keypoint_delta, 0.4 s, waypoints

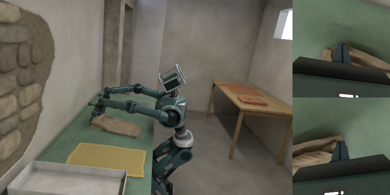R -334 806 1920, -14 99 0, 32 4 95, 2. L -408 816 1719, -47 88 2, 6 1 100, 2. Base. Camera 866, 3 31 95, 100 -10 0

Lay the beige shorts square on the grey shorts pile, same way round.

R500500500501500504498500496 L503508500502502495502502504 B500500500
